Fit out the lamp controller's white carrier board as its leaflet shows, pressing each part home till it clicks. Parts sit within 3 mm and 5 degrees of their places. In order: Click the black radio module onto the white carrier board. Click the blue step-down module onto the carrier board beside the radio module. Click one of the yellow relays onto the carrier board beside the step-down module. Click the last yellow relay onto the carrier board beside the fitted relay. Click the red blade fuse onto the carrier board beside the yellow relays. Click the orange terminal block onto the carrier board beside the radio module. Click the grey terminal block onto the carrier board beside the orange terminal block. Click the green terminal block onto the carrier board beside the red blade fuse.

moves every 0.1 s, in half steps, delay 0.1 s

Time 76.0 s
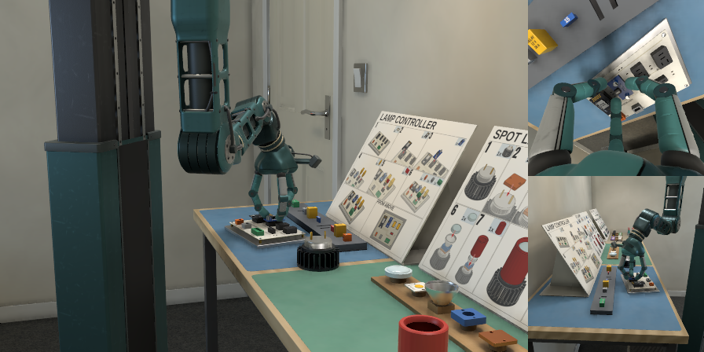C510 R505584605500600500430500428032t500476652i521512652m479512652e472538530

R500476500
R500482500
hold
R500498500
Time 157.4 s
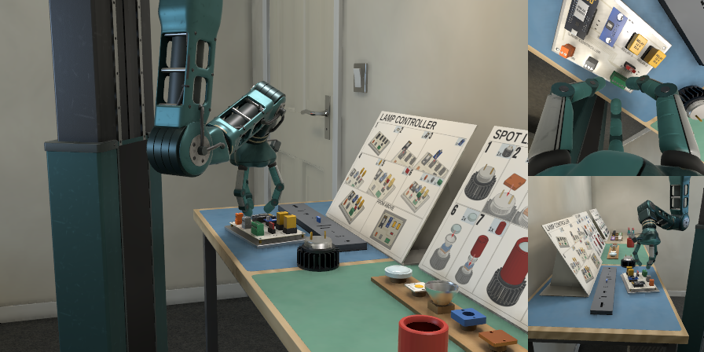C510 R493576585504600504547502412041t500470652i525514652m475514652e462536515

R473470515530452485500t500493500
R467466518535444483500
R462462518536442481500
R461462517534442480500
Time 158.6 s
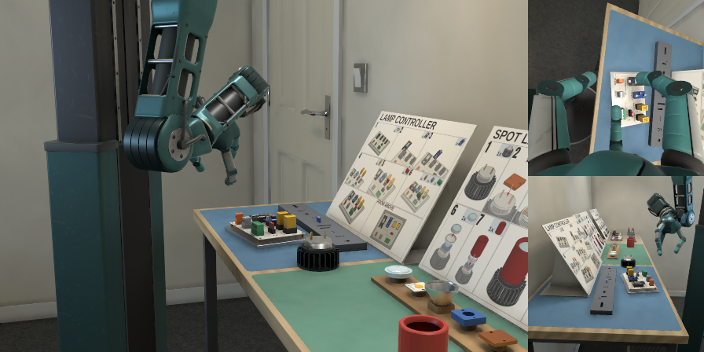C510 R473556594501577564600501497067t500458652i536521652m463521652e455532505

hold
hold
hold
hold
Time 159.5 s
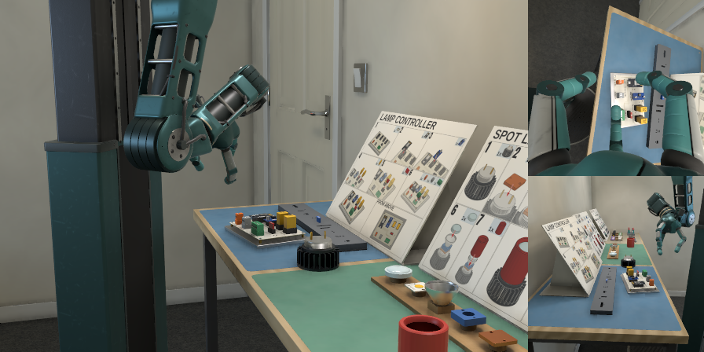C510 R473555594501577564600500499067t500458652i536521652m463521652e455532505

done
